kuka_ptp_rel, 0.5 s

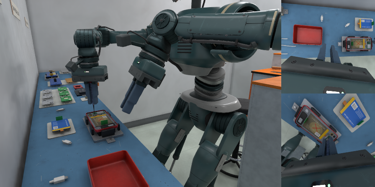R joints 91 13 -92 84 -89 89 -166, 472 -5 88, -1 0 -100, 84 -55 -1, 9. L joints 84 69 -81 131 -112 75 53, 437 232 135, 49 -11 -87, -20 -98 1, 16. Torso joints 378. Base. Camera 592 629 290, -42 -86 -28, -90 44 -2

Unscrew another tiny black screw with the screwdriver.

R: GRIP(0.0)
